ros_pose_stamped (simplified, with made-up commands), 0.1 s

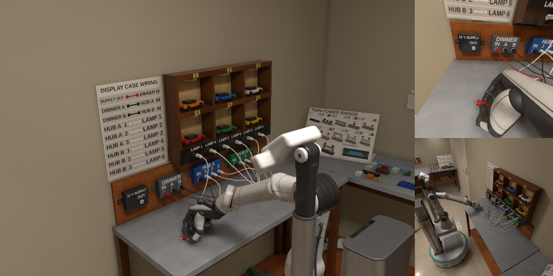R 555 51 -2, 16 48 -86, 95 -31 0, 0, tips 25 51 154, 26 80 156, 9 63 90, -14 59 80, -31 59 73. Base. Camera -484 790 835, 73 -61 -31, -65 -76 -4
pose: {position: {x: 0.5546, y: 0.0514, z: -0.0021}, orientation: {x: -0.783, y: -0.565, z: -0.211, w: 0.153}}
gripper: {position: 0.0000}
thumb: {thumb_x: 0.0248, thumb_y: 0.0514, thumb_z: 0.1539}
index: {index_x: 0.0258, index_y: 0.0804, index_z: 0.1563}
middle: {middle_x: 0.0094, middle_y: 0.0626, middle_z: 0.0904}
ring: {ring_x: -0.0143, ring_y: 0.0586, ring_z: 0.0805}
little: {little_x: -0.0308, little_y: 0.0587, little_z: 0.0728}
base: {forward: 0.0000, left: 0.0000, turn_left: 0.000}

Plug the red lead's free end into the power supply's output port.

pose: {position: {x: 0.5551, y: 0.0517, z: 0.0153}, orientation: {x: -0.783, y: -0.565, z: -0.211, w: 0.153}}
thumb: {thumb_x: 0.0268, thumb_y: 0.0675, thumb_z: 0.1469}
index: {index_x: 0.0288, index_y: 0.0644, index_z: 0.1483}
middle: {middle_x: 0.0094, middle_y: 0.0635, middle_z: 0.0899}
ring: {ring_x: -0.0147, ring_y: 0.0600, ring_z: 0.0799}
little: {little_x: -0.0306, little_y: 0.0595, little_z: 0.0722}
